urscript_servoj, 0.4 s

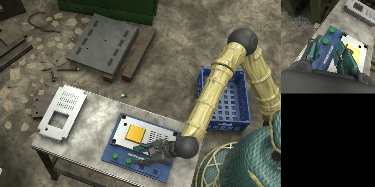R joints 140 3 88 108 91 65 83, 507 343 721, 61 37 -70, 52 -86 0, 43. Torso joints 21. Base. Camera 311 658 1927, 26 -40 -88, -81 -58 2
servoj([2.4348, 0.0573, 1.5308, 1.8920, 1.5947, 1.1319, 1.4529])
rq_move(158)
set_torso([0.021])
set_base([0.000, 0.000, 0.0000])

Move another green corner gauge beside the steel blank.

servoj([2.3983, 0.0030, 1.4898, 1.8104, 1.5432, 1.0942, 1.4285])
